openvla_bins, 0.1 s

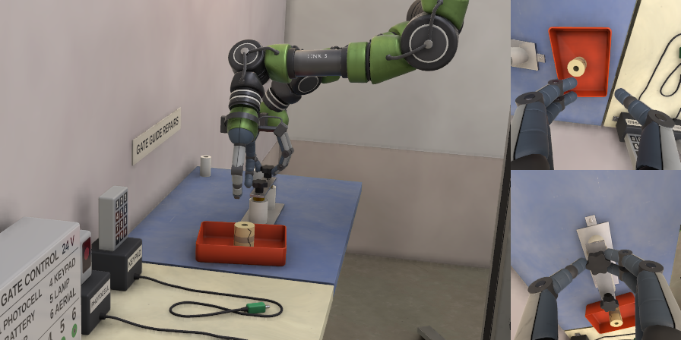R 27 -7 1953, -3 96 27, 94 12 -31, 24, tips 0 -21 144, 12 20 145, -12 21 145. L -29 28 1643, -5 96 27, -12 27 -96, 55, tips 0 37 145, 12 -35 146, -12 -35 147. Base. Camera 633, 4 -96 -27

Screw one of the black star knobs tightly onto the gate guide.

128 128 128 126 167 140 19 128 127 129 128 128 128 128 128 128 128 128 128 128 128 128 111 128 128 128 128 128 128 128 128 128 128 128 128
